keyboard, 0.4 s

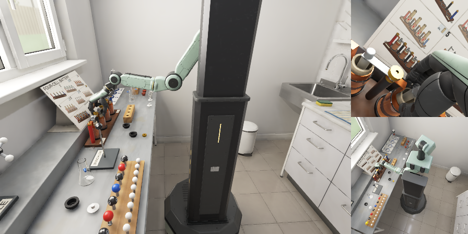R -482 499 1077, -5 100 7, -100 -4 -7, 31, tips 18 32 148, 31 81 150, 8 83 150, -13 51 68. Base. Camera 627, 0 44 90, 100 -1 0

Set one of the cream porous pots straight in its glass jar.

> a1 w1 i1 q11 l1 x14
